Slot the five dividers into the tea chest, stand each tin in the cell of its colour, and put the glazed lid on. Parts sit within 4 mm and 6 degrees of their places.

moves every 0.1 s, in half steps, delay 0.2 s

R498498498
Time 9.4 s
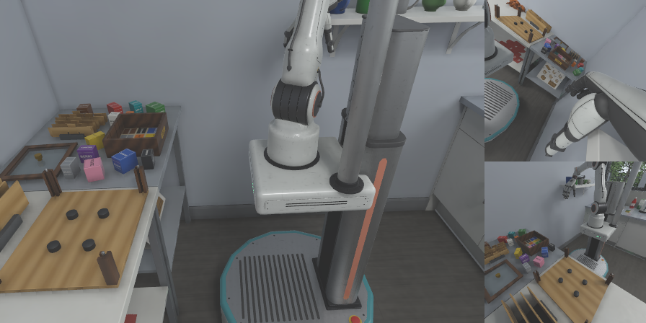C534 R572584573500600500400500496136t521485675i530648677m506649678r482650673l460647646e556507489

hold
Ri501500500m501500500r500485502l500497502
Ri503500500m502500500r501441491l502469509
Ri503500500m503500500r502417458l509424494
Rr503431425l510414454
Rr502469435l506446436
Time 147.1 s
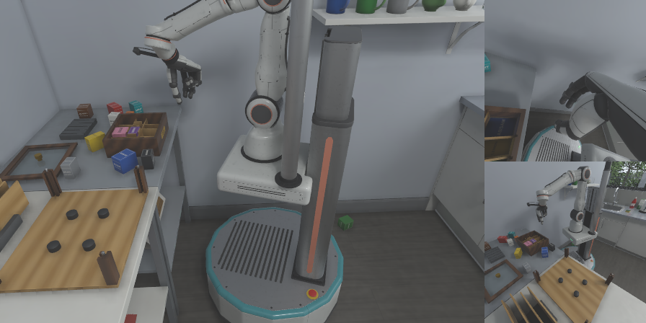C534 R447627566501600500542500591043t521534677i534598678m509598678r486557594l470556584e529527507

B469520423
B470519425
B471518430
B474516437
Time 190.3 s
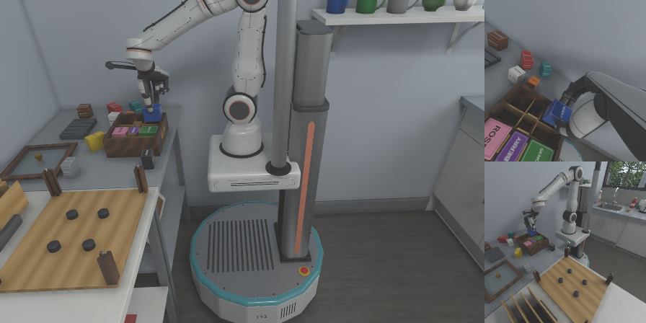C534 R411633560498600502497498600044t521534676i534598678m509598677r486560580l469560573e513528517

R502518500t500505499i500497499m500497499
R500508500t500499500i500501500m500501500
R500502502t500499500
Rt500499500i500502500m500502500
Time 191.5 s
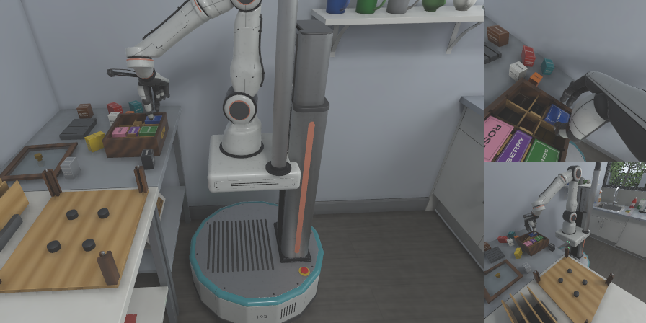C534 R410640560498600502496498600058t521527676i534606678m509606678r486558588l469556579e509527517

R395494549500498500500r500500503l501500502
R388498552500498500500r500500503l501500502
R384498553500498500500r500500503l500500503
R382500553
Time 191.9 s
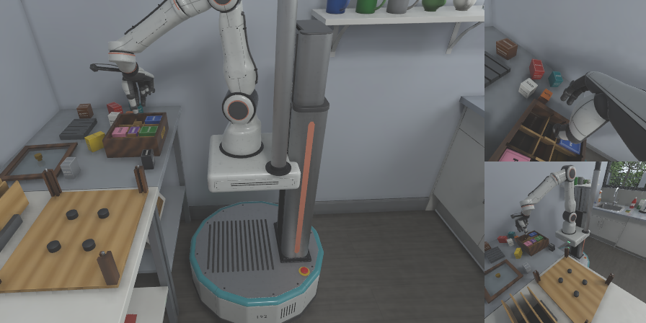C534 R391638569499600501496499600065t521524676i534610678m509610678r486557591l469556582e493528519

R384498553502498502500l501500502
R384498555502496504500
R384498555
R386498553500498502500
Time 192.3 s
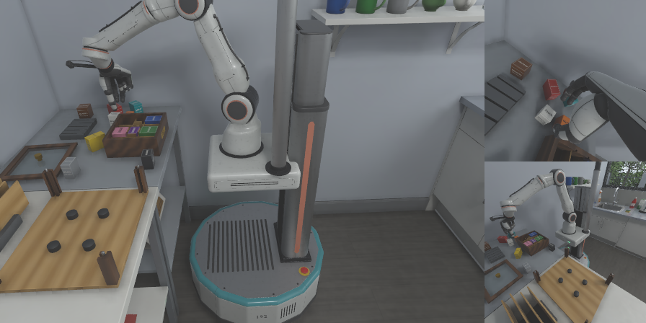C534 R365638581501600501494499600065t521524676i534610678m509610678r486557594l470556584e469534525

R387502550
R395510548502498504500
R403516545502496504500
R414518541
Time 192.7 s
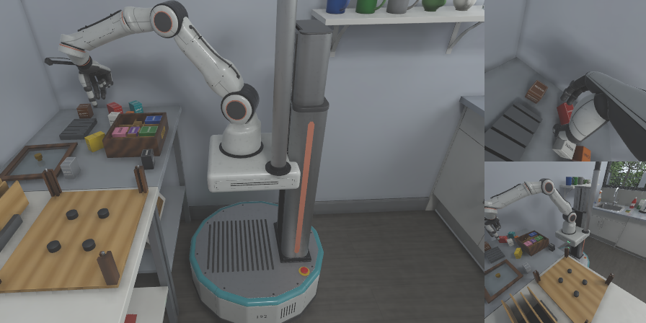C534 R341639592502600500493500600065t521524676i534610678m509610678r486557594l470556585e447548532

R426520536
R447516525
R466512514
R483504506
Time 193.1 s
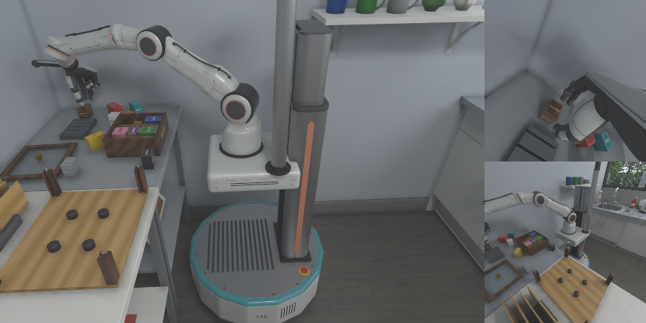C534 R323643601502600500492500600065t521524676i534610678m509610678r486557594l470556585e431568538

hold
hold
hold
hold
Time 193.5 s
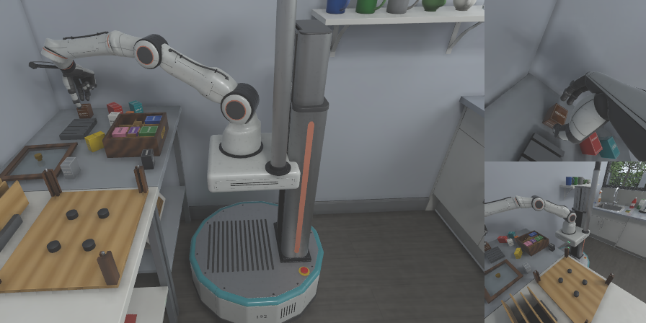C534 R320645602501600501492499600065t521524676i534610678m509610678r486557594l470556585e427575540

hold
R502496498
R501494496
hold
hold
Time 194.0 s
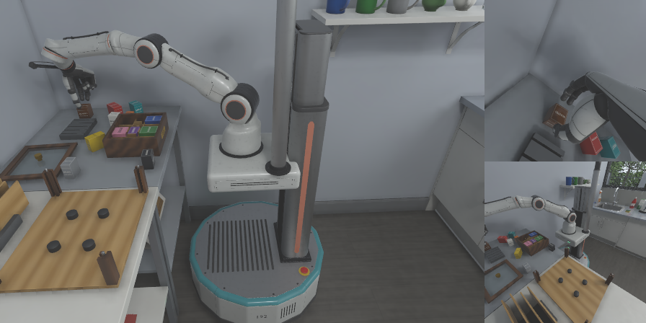C534 R320645602500600501492499600065t521524676i534610678m509610678r486557594l470556585e427575539

hold
R504500501500498500500
R506506503t500502500i499497500m500498500
R506518501t501505500r500500499l500500499
R504528499t500502500r499500500l500499500
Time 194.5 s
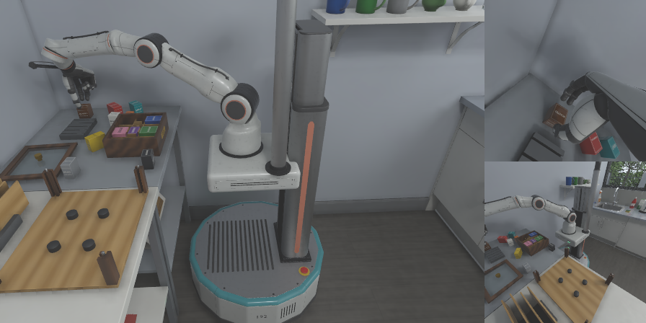C534 R320645602500600501491499600065t521524676i534610678m509610678r486557594l470556585e427574539

R502522500t500506500i500494500m500494500
R502510500t500509500i500490500m500489500r500500501
Rt500506499i500497499m499497499r500500499l500500499
Rt501513497i500494498m499496498r500500496l501501497
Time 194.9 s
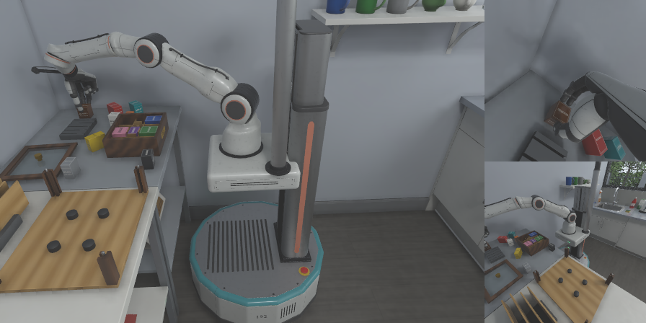C534 R320650602501600501491499600054t521529676i533604678m509605678r486557594l470555585e428574540

R502500498t502522495i499491498m499493497l501501496
R502496498t502520496m500491497r500500496l501501496
R502488500i499488498m500490497r500500496l501501496
R506478497500502500500t501519496r500501496
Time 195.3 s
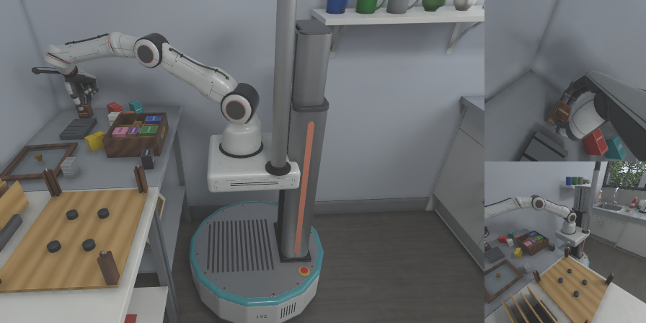C534 R320650602500600501491499600048t521533676i534602678m509602677r486557590l470556581e427574540

R517458490500512500500m500490498r500501496l500501497
R535440477500524500500r500501496l500501497
R563428456500544500500
R589422438500562498500t502520496r500501496l500501497
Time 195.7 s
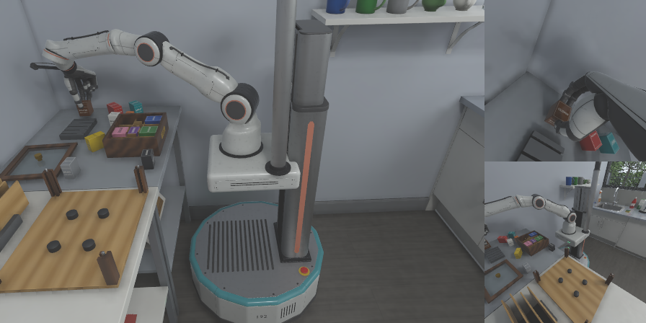C534 R323644601500600501497499600048t521533676i534602678m509602677r486558585l470557577e428573539

R602432429500574498500
R608450426499578496500
R610472426499580494500r499502498l500501498
R610488426497580494500
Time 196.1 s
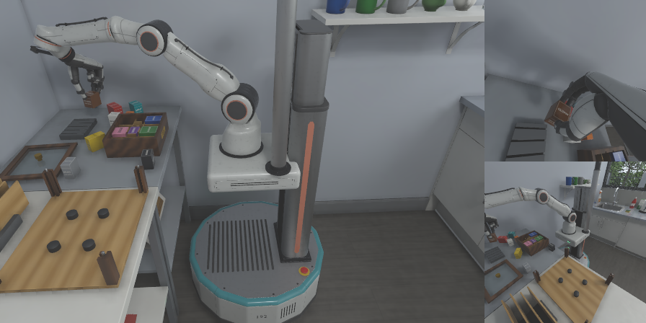C534 R338630590498600502536499593048t521533676i534601678m509602677r486558581l469559574e433563533

R608498426497578494500
R612500425497578494500
R608502428497576494500
R601504435497572494500
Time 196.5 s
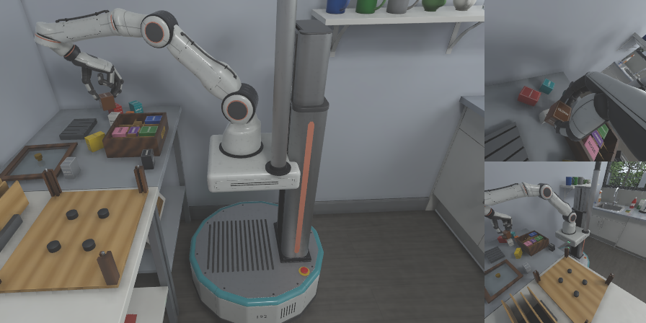C534 R361626574498600502582500557048t521533676i534601678m509602677r486560580l469560572e439555529

R576510450497554494500
R552514467497536494500
R526512485498518496500
hold
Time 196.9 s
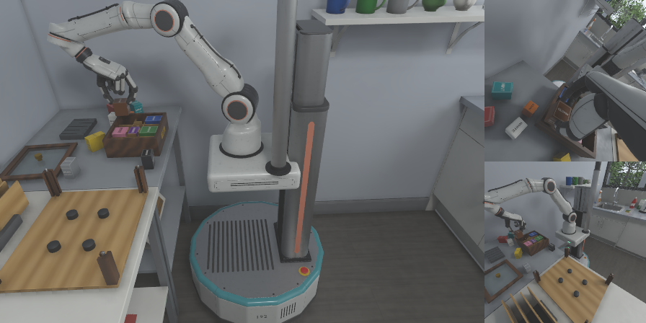C534 R381628559500600503600500508048t521533676i534601678m509602677r486560580l469560572e448547529

R506500499
R504498499498500498500
R502498500498500498500
hold
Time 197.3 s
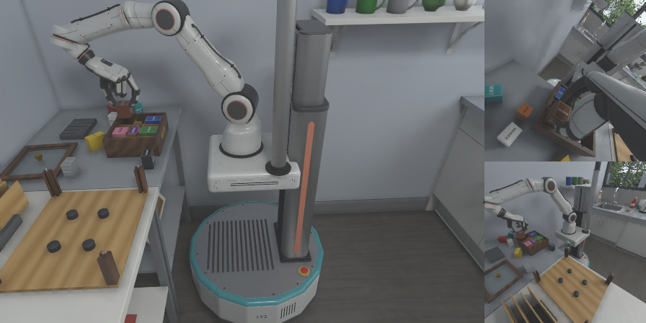C534 R383629558501600502600499503048t521533676i534601678m509602677r486560580l469560572e449546529

hold
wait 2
R504498501
R504500501
hold
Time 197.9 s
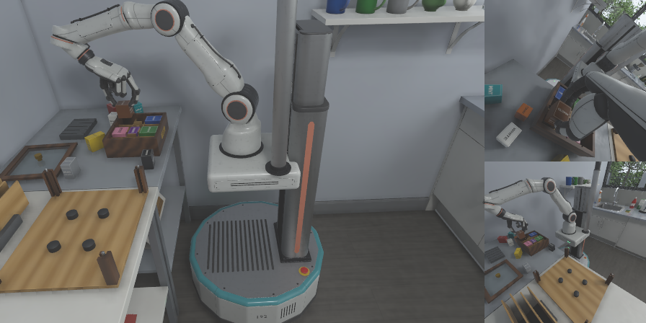C534 R383629558502600501600498503048t521533676i534601678m509602677r486560580l469560572e449546529

hold
hold
R500500500498500502500
R498502500
R500510500
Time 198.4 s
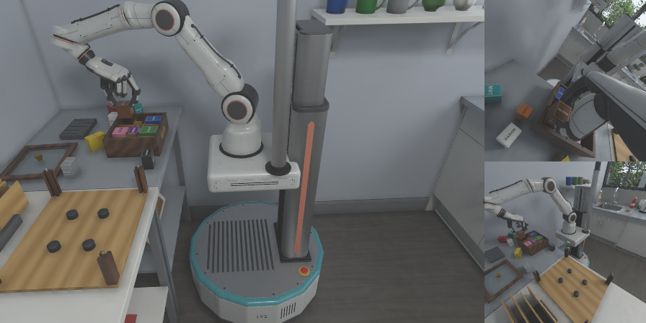C534 R384629558502600501600498503048t521533676i534601678m509602677r486560580l469560572e449546529

R500522500
R502532500
R502536500
R502534500
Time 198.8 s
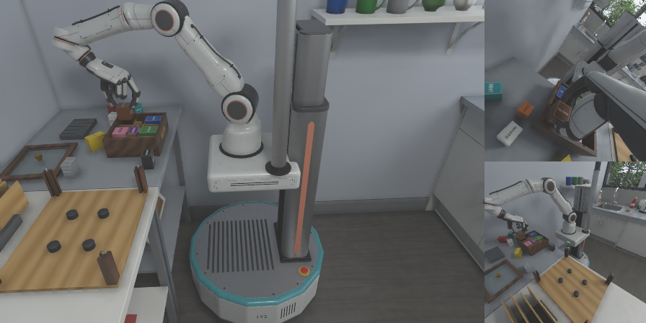C534 R383632558501600500600499503048t521533676i534601678m509602677r486560580l469560572e448547530

R502528500t502515497i499491498m500493498r500501500
R502518500t501505499i499497499m500498499
R502508500t500499500i500501500m500501500r500499500
Rt500499500i500501500r500499500
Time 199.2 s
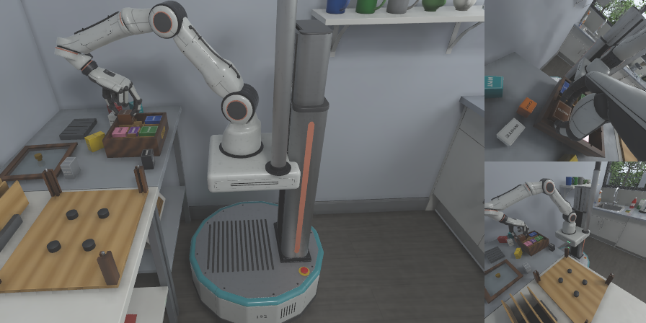C534 R383639558501600500600499503048t521533676i534601678m509602677r486560580l469560572e447548530

Rt500499500i500502500m500502500
Rt500498500i500502500m500502500
Rt500498500i500503500m500503500
Rt500497500i500502500m500502500r500499503l500499502
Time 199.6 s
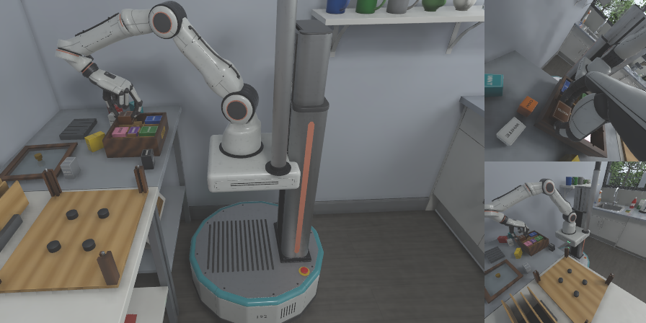C534 R383641558501600500600499503052t521530676i534603678m509604678r486560580l469560572e447548530

Rr500498509l501497508
Rt500501500i500499500m499499500r500498514l502496512
R497490508500498500500t500503500r500499510
R490478519500492500500t500500501i500500501m499500500r500500505
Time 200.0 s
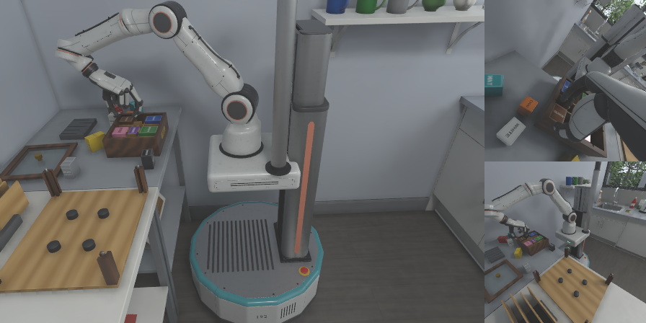C534 R383641558501600500600499503057t521528676i534606678m509606678r486558583l469558575e447548530

R478478537498482500500t500503500i500499500m500499500l500500501
R465488559500472500500t501511498i499494499m500495499r500500497l500501498
R452498581500460500500t500500499i500498500m501498501r500500501l500500501
R440502598500452502500t500496500r500500501l500500501
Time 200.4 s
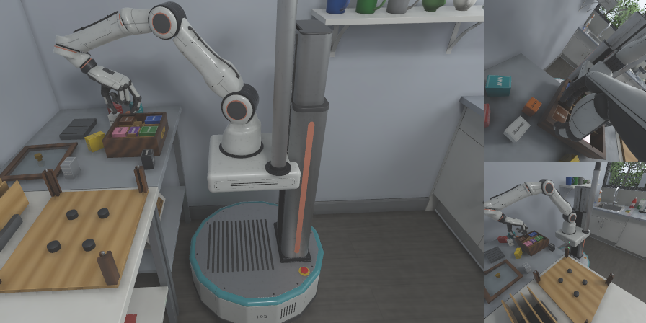C534 R380638562501600499599499510055t521529677i534605678m508605678r486557593l470555584e445549531

R435510607502448502500
R435518607502448504500
R440524598502452504500
R448526585502458504500
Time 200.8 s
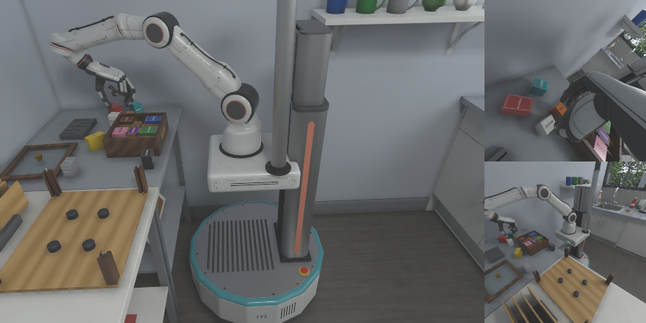C534 R368638582502600499591499542052t522530676i534603678m509604679r486557594l470555585e438558536

R463522561502470504500
R477512539502480504500
R488504520504490503500
R495500507504496503500
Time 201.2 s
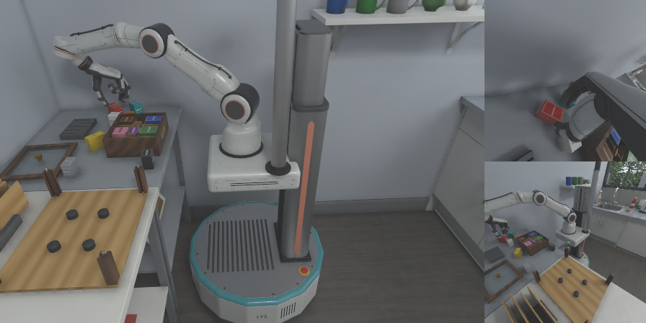C534 R357644600502600498574500567053t522529676i534603678m509604679r486557594l470555585e432567541

hold
hold
R502516500i500498500m500498500
R502530500498500502500t500505501i500495500m500495500
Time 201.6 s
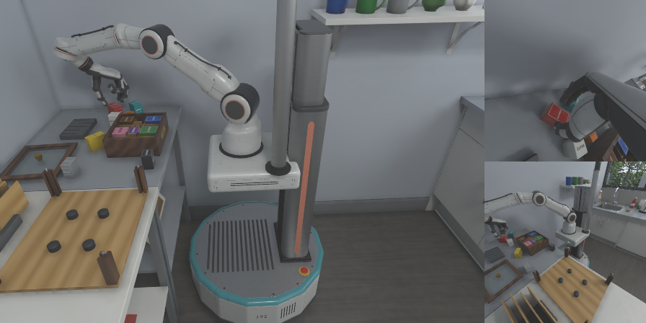C534 R355645603501600500570499571053t522529676i534603678m509604679r486557594l470555585e432567542

R504528499t500511501i500490500m500490500
R502510500t500511500i500494499m500494499
Rt500505500i500493500m500493500
Rt500504498i499497499m499497498
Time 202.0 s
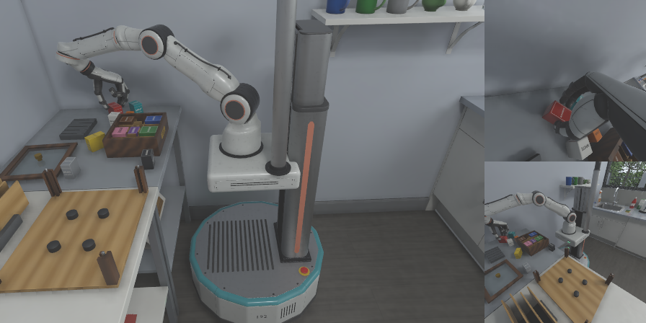C534 R355650603500600499570500571043t522534677i534598678m509598679r486557594l470555585e432568542

Rt501512496i499493498m499493497r500500496l501501497
R504496498t502522494i498490497m499490496l501501496
R507482493t502523494i499489497r500500496
R512460484500496500500m500490497r500500496l501501496
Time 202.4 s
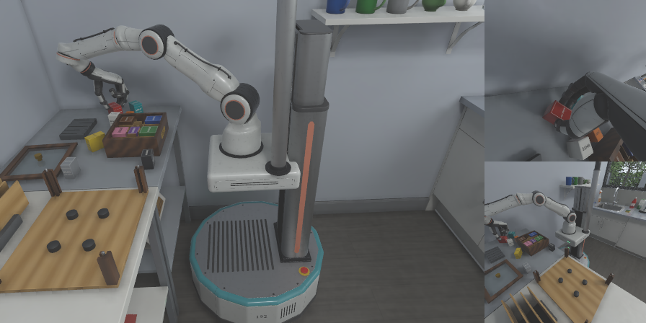C534 R355650603500600499570500571037t521536676i534594678m509595678r486557593l470556584e432568542

R523426471500492500500r500500496
R534402453500488500500r500501496l501501497
R546408436500482500500r500501496l500501497
R554428421500478498500
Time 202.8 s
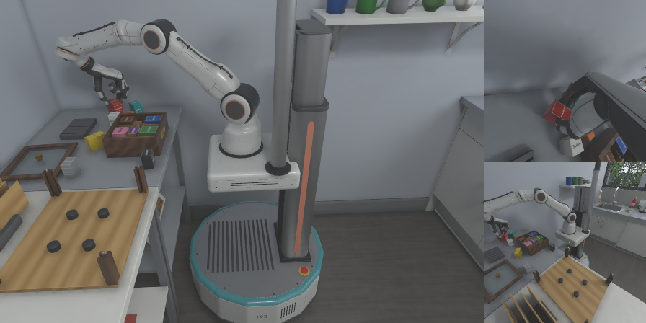C534 R358642600500600499568501573036t522538676i534594678m509594678r486557587l470557579e436561539

R563454409500476498500r499501496l500501497
R572476398500472498500
R576494396500470498500r499501497l500501497
R575500394500470498500
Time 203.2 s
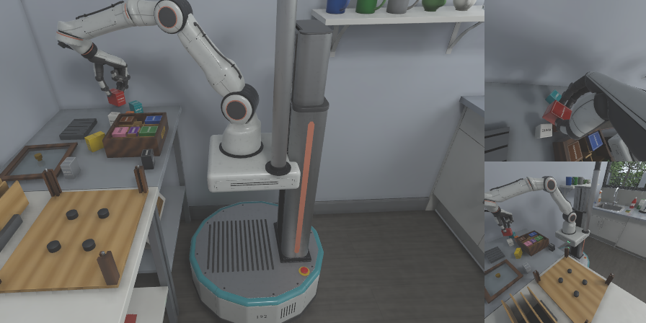C534 R369626583499600500556501583036t522538676i534594678m509594678r486558583l470558575e454542529

R574502396500472498500r500502498
R576502396500472498500
R576504396498472498500
R574506398498470498500
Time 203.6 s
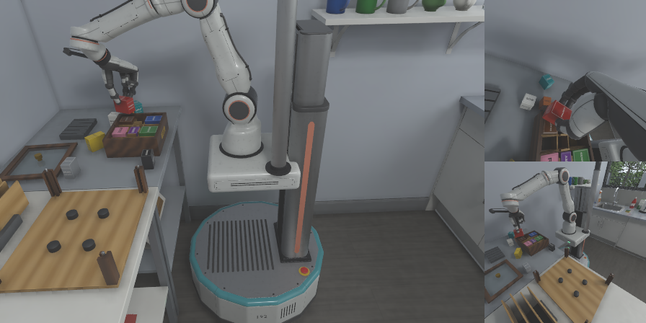C534 R383626563499600501538500593036t522538676i534594678m509594678r486559580l469559573e477531519

R572508398498472498500
R568506403498474498500
R558506418498476496500
R548504431498480496500
